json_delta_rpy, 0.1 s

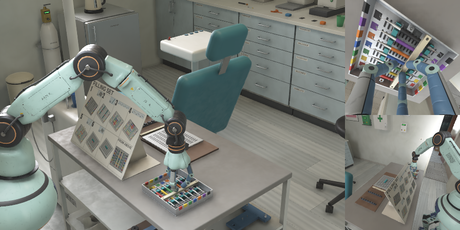R 414 -380 43, 0 -1 -100, -1 -100 1, 23, tips 0 -20 146, 16 9 145, -17 9 145. Base. Camera -466 -1467 1015, 56 70 -44, 77 -63 -3

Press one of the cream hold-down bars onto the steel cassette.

{"arm": {"grip": 0.18, "index": {"index_x": 1.4, "index_y": 1.1, "index_z": 0.5}}}
